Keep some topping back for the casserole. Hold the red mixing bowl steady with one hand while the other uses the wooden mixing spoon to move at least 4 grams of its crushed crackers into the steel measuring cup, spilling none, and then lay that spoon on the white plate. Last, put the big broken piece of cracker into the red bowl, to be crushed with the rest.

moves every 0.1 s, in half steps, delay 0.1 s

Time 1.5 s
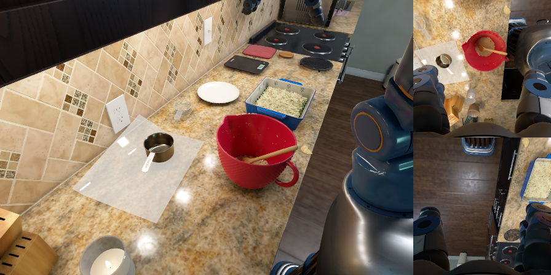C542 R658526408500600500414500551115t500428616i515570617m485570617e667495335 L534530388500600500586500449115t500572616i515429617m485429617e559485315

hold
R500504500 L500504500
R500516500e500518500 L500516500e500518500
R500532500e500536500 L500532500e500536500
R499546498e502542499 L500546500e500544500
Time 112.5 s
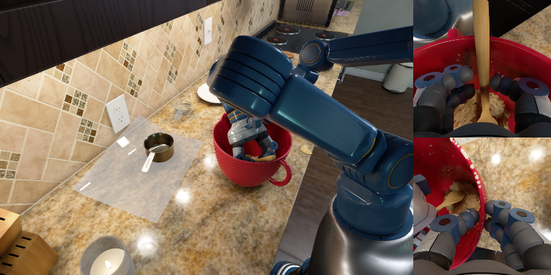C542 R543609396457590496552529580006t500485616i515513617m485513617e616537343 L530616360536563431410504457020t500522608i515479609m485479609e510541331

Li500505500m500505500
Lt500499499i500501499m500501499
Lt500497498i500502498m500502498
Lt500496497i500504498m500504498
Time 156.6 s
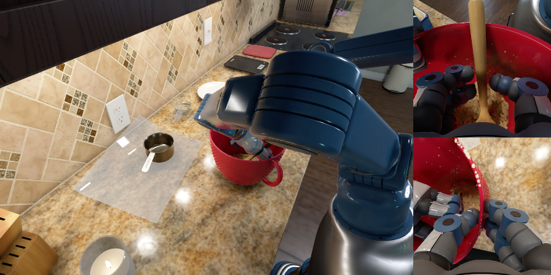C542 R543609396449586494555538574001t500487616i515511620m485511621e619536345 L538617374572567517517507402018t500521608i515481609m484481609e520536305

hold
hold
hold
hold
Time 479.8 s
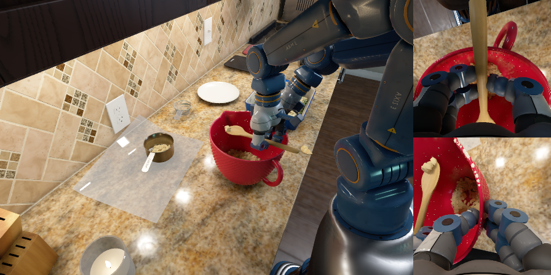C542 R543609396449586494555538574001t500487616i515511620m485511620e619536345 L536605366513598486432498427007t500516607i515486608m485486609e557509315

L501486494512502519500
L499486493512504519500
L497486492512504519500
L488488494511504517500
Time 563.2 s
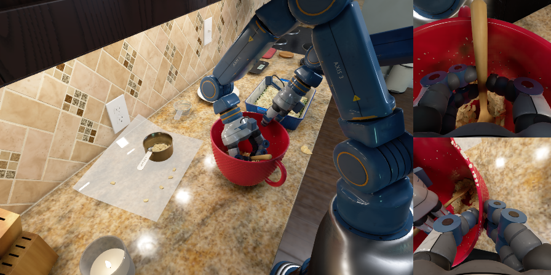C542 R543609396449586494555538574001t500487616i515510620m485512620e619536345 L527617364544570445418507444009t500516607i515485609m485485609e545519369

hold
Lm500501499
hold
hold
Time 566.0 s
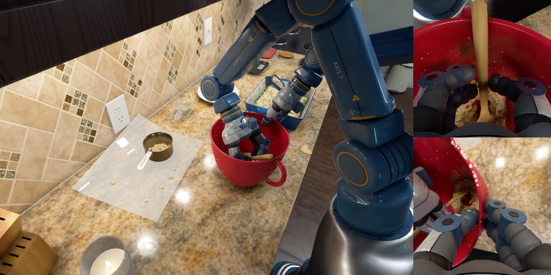C542 R543609396449586494555538574001t500487616i515510620m485512620e619536345 L527617364545570444418508444014t500519607i515482609m485483609e545520369

hold
hold
hold
hold
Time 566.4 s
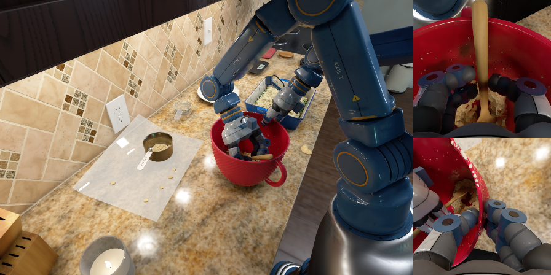C542 R543609396449586494555538574001t500487616i515510620m485512620e619536345 L527617364545570444418508444014t500519607i515482609m485483609e545520369

hold
hold
hold
hold
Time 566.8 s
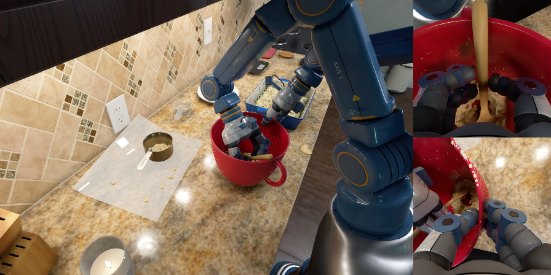C542 R543609396449586494555538574001t500487616i515510620m485512620e619536345 L527617364545570444418508444014t500519607i515482609m485483609e545520369

hold
hold
hold
hold
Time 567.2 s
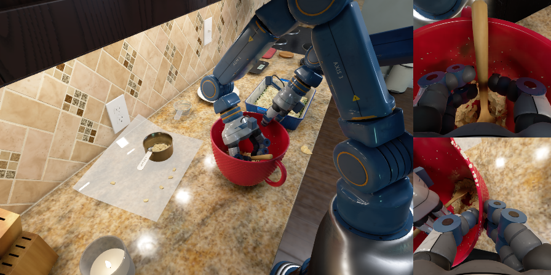C542 R543609396449586494555538574001t500487616i515510620m485512620e619536345 L527617364545570444418508444014t500519607i515482609m485483609e545520369

hold
Ri499496497m500497499
hold
hold
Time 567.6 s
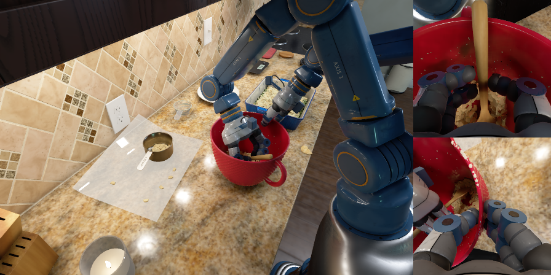C542 R543609396449586494555538574001t500487616i515510620m485512620e619536345 L527617364545570444418508444014t500519607i515482609m485483609e545520369

hold
hold
hold
hold
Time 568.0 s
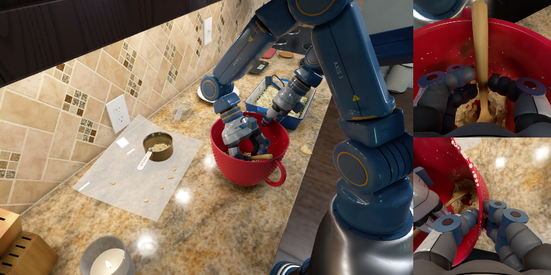C542 R543609396449586494555538574001t500487616i515510619m485512620e619536345 L527617364545570444418508444014t500519607i515482609m485483609e545520369

hold
hold
hold
hold
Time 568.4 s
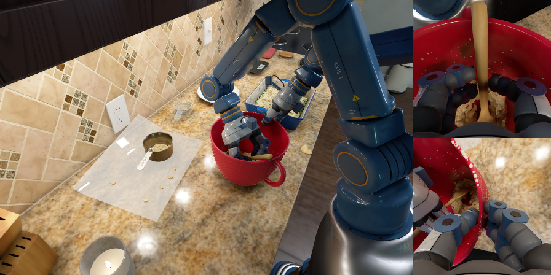C542 R543609396449586494555538574001t500487616i515510619m485511620e619536345 L527617364545570444418508444014t500519607i515482609m485483609e545520369

hold
hold
hold
Rt500506497i500496499
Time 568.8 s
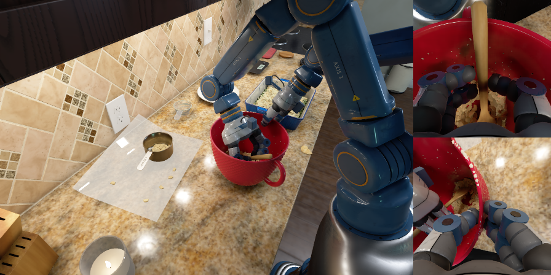C542 R543609396449586494555538574001t500487616i515510619m485511620e619536345 L527617364545570444418508444014t500519607i515482609m485483609e545520369

hold
hold
hold
Lt500498500i500501500m500501500
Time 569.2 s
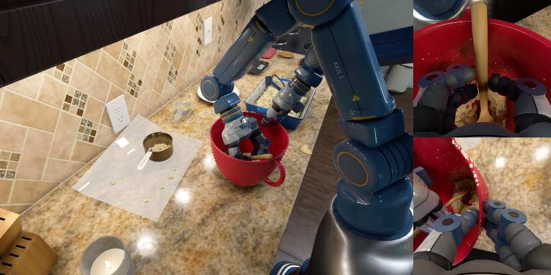C542 R543609396449586494555538574001t500487617i515510620m485511620e619536345 L527617364545570444418508444014t500519607i515482609m485483609e545520369

L501500502t500499499i500502499
Lt500499500i500501500
Lt500499500
Lt500497498i500503498m500503498
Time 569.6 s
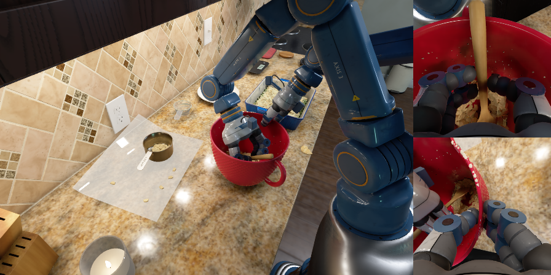C542 R543609396449586494555538574001t500487617i515509620m485511620e619536345 L527617364545570444418508444012t500518607i515483609m485483609e545520370

Lt500499500i500501500m500500501
Lt500499499i500502499m500501499
Lt500497498i500503498m500503498
Lt500496497i500504497m500504497
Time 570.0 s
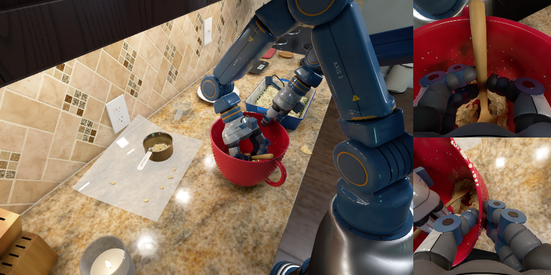C542 R543609396449586494555538574001t500487617i515509620m485511620e619536345 L527617365545570444418508444010t500517607i515484609m485484609e545520370

Li500504498m500503498
Li500503499
Lm500502499
Rt500507496i501498499 Lt500497499
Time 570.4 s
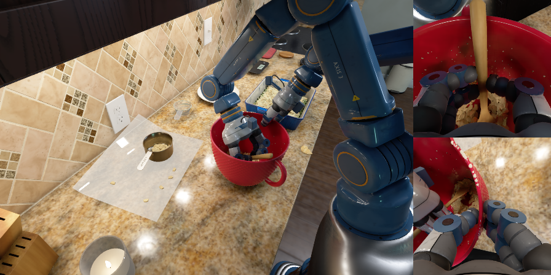C542 R543609396449586494555538574001t500487617i515509620m485511620e619536345 L527617365545570444418508444008t500516606i515485608m485485608e545520370

hold
hold
hold
hold
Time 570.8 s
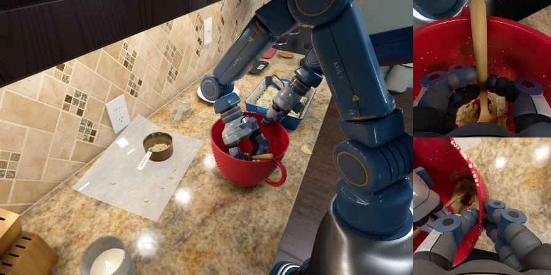C542 R543609396449586494555538574001t500487617i515510620m485512620e619536345 L527617365545570444418508444008t500516606i515485608m485485608e545520370

hold
Lm500502500
Li500502499
hold
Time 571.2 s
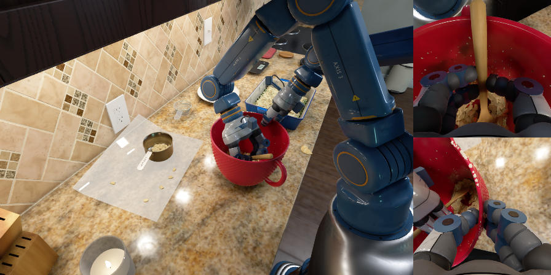C542 R543609396449586494555538574001t500487616i515510620m485512620e619536345 L527617365545570444418508444008t500516607i515485608m485485608e545520370

Lm500502499
Lt500498499
hold
hold
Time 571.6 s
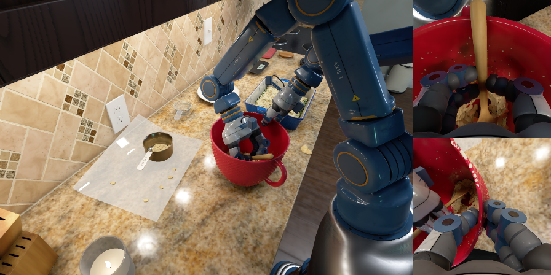C542 R543609396449586494555538574001t500487616i515510620m485512620e619536345 L527617365545570444418508444008t500516607i515485609m485485609e545520369

Li500502499
hold
hold
hold
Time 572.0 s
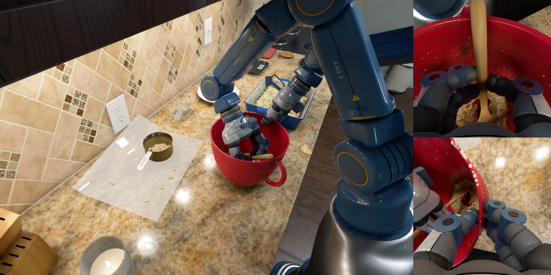C542 R543609396449586494555538574001t500487616i515510620m485512620e619536345 L527617365545570444418508444008t500516607i515485609m485485609e545520369

hold
hold
hold
hold
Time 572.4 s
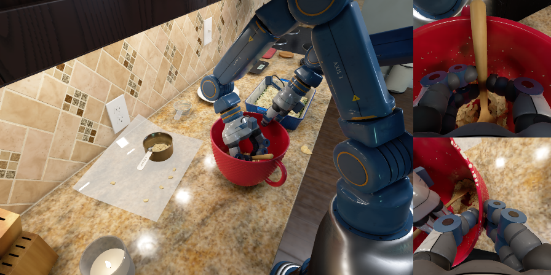C542 R543609396449586494555538574001t500487616i515510620m485512620e619536345 L527617365545570444418508444008t500516607i515485609m485485609e545520369

L504494499498502501500
L509490498498504504500
L513488497495508506500
L516488498493510508500
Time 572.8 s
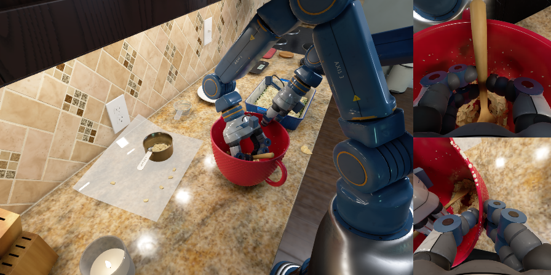C542 R543609396449586494555538574001t500487616i515510620m485512620e619536345 L528616364543570443417506445008t500516607i515485609m485485609e546519368

L516492501493512508500
L513498500491512507500
L508502501491510507500
L505506504491510507500i500501500
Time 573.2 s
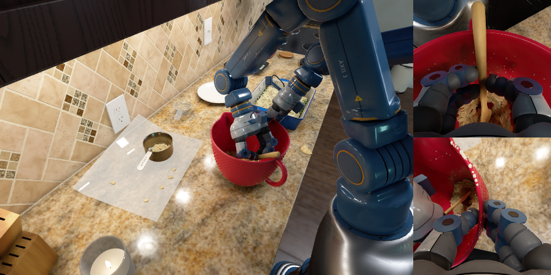C542 R543609396449586494555538574001t500487616i515510620m485512620e619536345 L531615364534569436412498452006t500515606i515486608m485486608e548517366

L501508502494510505500
L498508501495508504500t500500501
Lm500500501
hold
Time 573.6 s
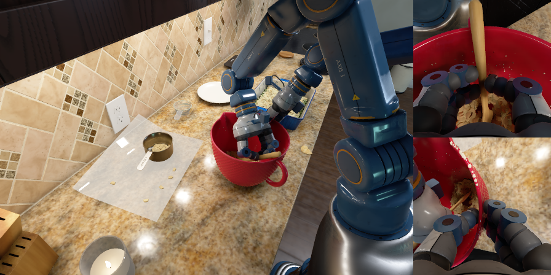C542 R543609396449586494555538574001t500487616i515509620m485512620e619536345 L532616365526566430409492458005t500514606i516486608m485487608e549518369

L499502498
Li499500500
Lt500501500
hold
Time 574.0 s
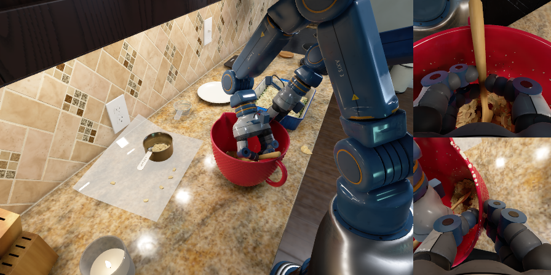C542 R543609396449586494555538574001t500487616i515509620m485512620e619536345 L531616365526566430409491459006t500515607i516486609m485486609e549518370

Lt500499500i500501500
Lt500501500i501499500m500499500
Li501498500m500498500
Lt500503500i500497500m500497500
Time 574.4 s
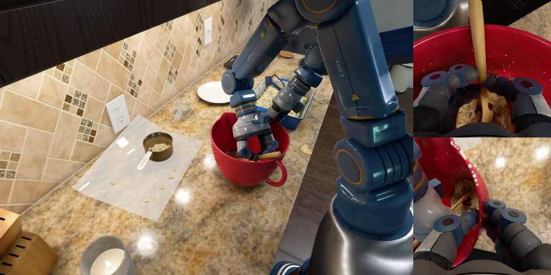C542 R543609396449586494555538574001t500487616i515509620m485512620e619536345 L531616365526566430409491459007t500515607i515486609m485486609e549518370

Lm500497500
Li500498500
Lt500502500m500498500
Li500499500
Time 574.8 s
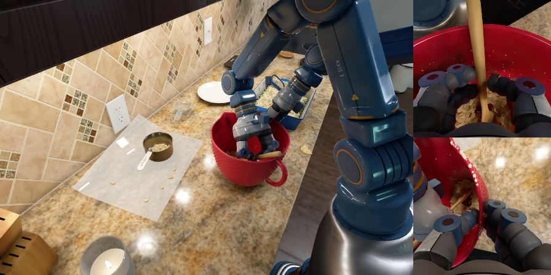C542 R543609396449586494555538574001t500487616i515510620m485512620e619536345 L531616365526566430409491459012t500518607i516483609m485484609e549518370

Lt500501501
L500500500502498499500t500501501i500499501
L500500500505490494500m500499501
L500500500507482487500
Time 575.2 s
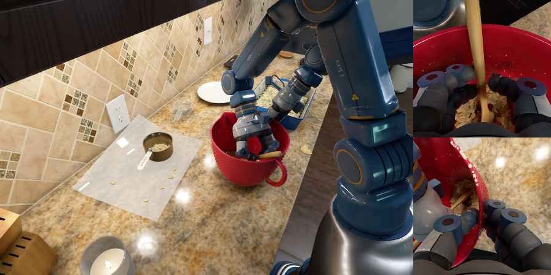C542 R543609396449586494555538574001t500487616i515510620m485512620e619536345 L531616365526566430410492458015t500519608i516482609m485482609e549518370

L500500500509478483500
L500500500511476481500
L503498500511478481500
L502500499509482485500
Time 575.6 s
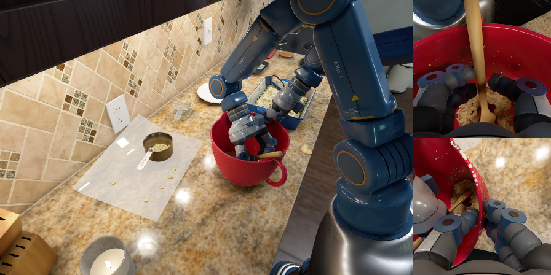C542 R543609396449586494555538574001t500487616i515510620m485512620e619536345 L531616365545567440417506444015t500520608i516482610m485482610e546519370

L500500500505490494500
hold
hold
hold
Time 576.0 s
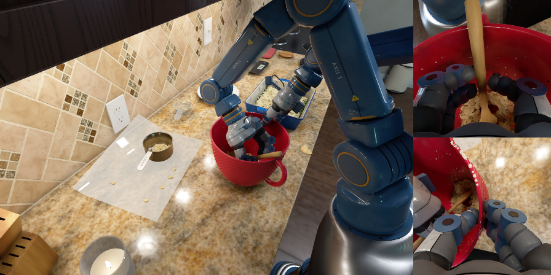C542 R543609396449586494555538574001t500487616i515510620m485512620e619536345 L531616365554566447423514438015t500520608i516482610m485482610e545520370

hold
hold
hold
hold
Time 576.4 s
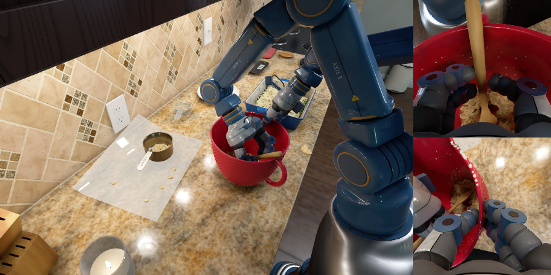C542 R543609396449586494555538574001t500487616i515510620m485512620e619536345 L532616365554566447423513438015t500520608i516482610m485482610e545520370

hold
hold
hold
hold
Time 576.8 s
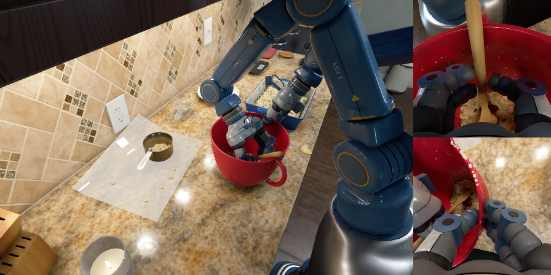C542 R543609396449586494555538574001t500487616i515510620m485512620e619536345 L532616365554566447423513438015t500520608i516482610m485482610e545520370

hold
hold
hold
hold
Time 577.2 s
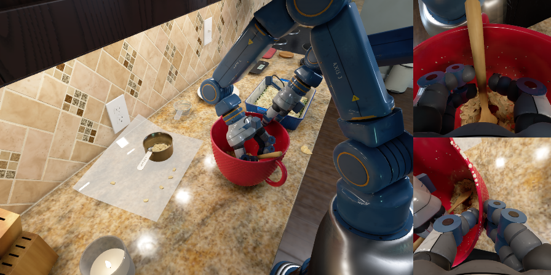C542 R543609396449586494555538574001t500487616i515510620m485512620e619536345 L532616365554566447423513438015t500520608i516482610m485482610e545520370

hold
hold
hold
Ri500499499m499497498
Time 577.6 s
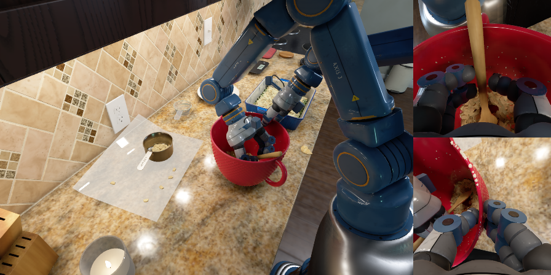C542 R543609396449586494555538574001t500487616i515510620m485512620e619536345 L532616365554566447423513438015t500520608i516482610m485482610e545520370

hold
hold
hold
hold
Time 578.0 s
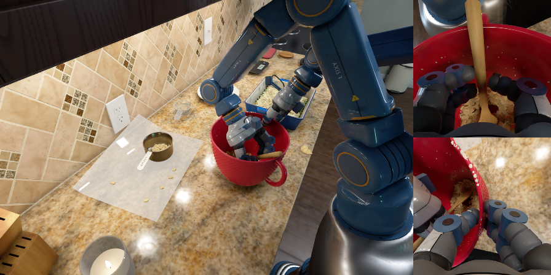C542 R543609396449586494555538574001t500487616i515510619m485512620e619536345 L532616365554566447423513438015t500520608i516482610m485482610e545520370

hold
hold
hold
hold
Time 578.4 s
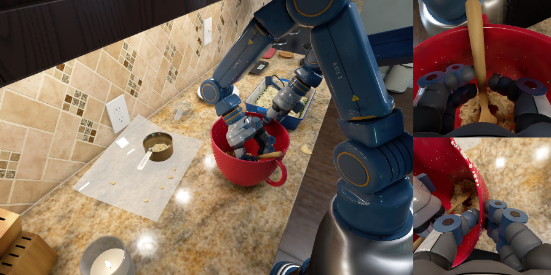C542 R543609396449586494555538574001t500488616i515510619m485512620e619536345 L532616365554566447423513438015t500520608i516482610m485482610e545520370

hold
hold
hold
hold
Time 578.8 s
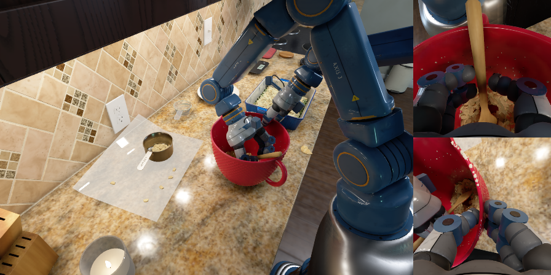C542 R543609396449586494555538574001t500487616i515510619m485512620e619536345 L532616365554566447423513438015t500520608i516482610m485482610e545520370

hold
hold
hold
hold
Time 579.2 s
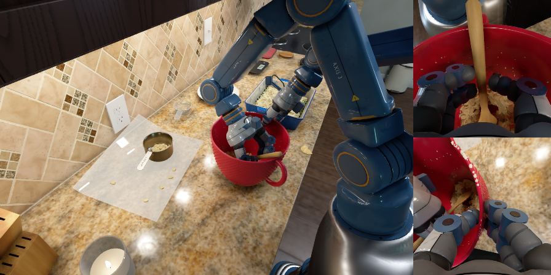C542 R543609396449586494555538574001t500488616i515510619m485512620e619536345 L532616365554566447423513438015t500520608i516482610m485482610e545520370

hold
hold
hold
hold
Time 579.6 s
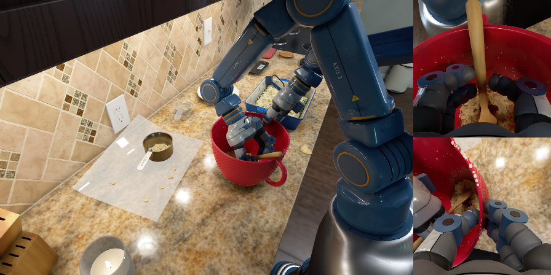C542 R543609396449586494555538574001t500488616i515510619m485512620e619536345 L532616365554566447423513438015t500520608i516482610m485482610e545520370

hold
hold
hold
hold
